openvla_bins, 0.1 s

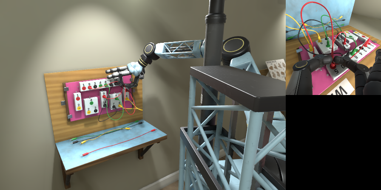R -125 -62 1209, -66 69 30, -70 -41 -58, 2, tips 0 -15 159, 30 125 157, 0 10 161, -30 125 157. Base. Camera 1342, -1 -96 -29

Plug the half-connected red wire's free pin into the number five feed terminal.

126 128 130 128 128 128 0 128 129 128 128 128 128 128 130 128 128 128 128 128 128 128
